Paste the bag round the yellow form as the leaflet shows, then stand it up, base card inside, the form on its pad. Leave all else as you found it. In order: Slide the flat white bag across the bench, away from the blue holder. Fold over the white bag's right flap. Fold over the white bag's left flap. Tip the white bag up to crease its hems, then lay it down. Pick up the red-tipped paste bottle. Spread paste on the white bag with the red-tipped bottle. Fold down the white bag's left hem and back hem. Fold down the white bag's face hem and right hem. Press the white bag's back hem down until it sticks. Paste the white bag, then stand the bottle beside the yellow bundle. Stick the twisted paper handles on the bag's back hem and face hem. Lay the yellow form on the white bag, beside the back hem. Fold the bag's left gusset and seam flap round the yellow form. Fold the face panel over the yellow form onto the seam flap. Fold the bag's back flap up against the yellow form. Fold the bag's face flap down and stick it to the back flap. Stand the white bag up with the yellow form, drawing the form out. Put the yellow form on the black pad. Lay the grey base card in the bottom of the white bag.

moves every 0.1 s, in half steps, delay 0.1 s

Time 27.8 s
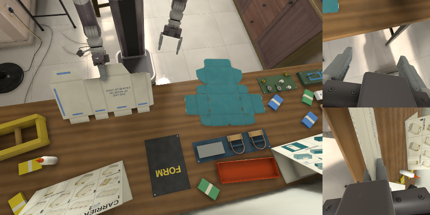C571 R441688356513576436515435426004e427580423 L530686405486580442403500524094e538570439

R493486529538500508500
R491490534538500508500e502468488 Le498500501
R492490536541500509500
R493488535538500508500
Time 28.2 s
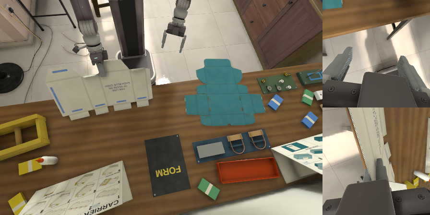C571 R439685362508591459518458411005e427572422 L531685405486582444403500524094e538569439

R495484533535500507500
R496482526533500505500
R500484504528500505500e502500490 Le501498493
R503486481524500505500
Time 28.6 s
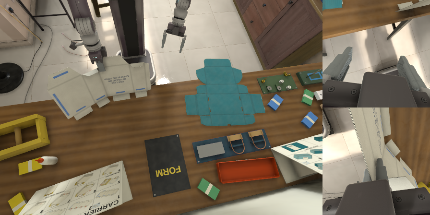C571 R438681367504598482519481404005e428570420 L531686405486582444403500524094e538569439

R507490465519500505500
R510494457516502502500
R509498455512502502500
R509502455507500501500
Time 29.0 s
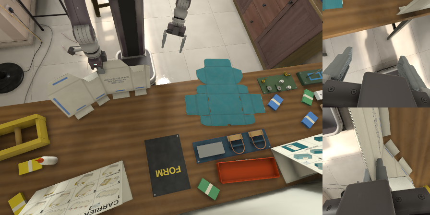C571 R440679360501600496519496402004e429576412 L531686405486582444403500524094e538569438

R508504462503500501500
R505506472
R504504483
R500504496
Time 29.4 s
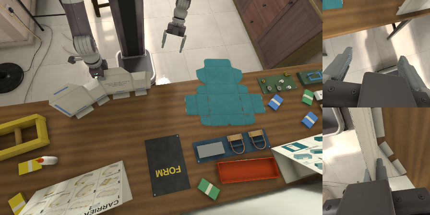C571 R441680352500600499519499402004e430581408 L531686405486582444403500524094e538569439

L498498501
R497502503
R495488513492500497500
R494472527483500496500
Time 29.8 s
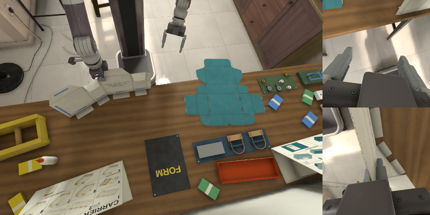C571 R441679352500600498519498402004e430579409 L531686405486582444403500524094e538569439

R491466541472500495500
R491474545465498493500
R494488531464498492500
R496502511466500491500
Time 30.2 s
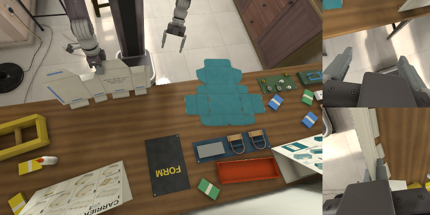C571 R440674360505597475519474405004e427567423 L531685405486582444403500524094e538569439

R498516501464500492500
R499526498460500493500
R498534501459500491500
R500540504459500491500
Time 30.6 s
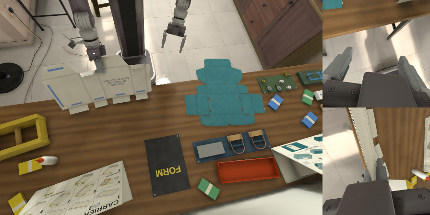C571 R440679360510586449517448416004e426572427 L531686405486582444403500524094e538569438

R500544504457502492500
R498546501457502492500
R498552501459502491500
R498558501459500491500e510602457
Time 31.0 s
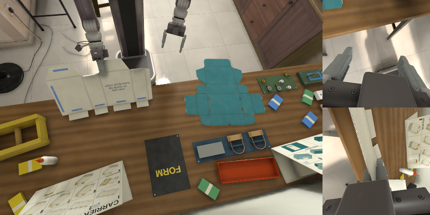C571 R440689360514565426513424436004e427588425 L531685405486582444403500524094e538569438

R499564503457500490500e510620457 Le500500500
R499570503457500490500
R499574503457500492500
R498574505459500491500
